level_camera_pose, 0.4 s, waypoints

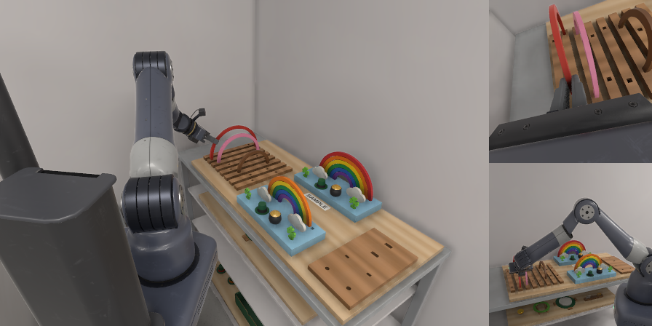R -135 521 1128, 66 63 41, 53 0 -85, 8. Base. Camera 640, -1 49 87, 100 1 0
R466630532566563541553500415008 B500500500

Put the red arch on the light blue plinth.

R469614529569563536547499412000
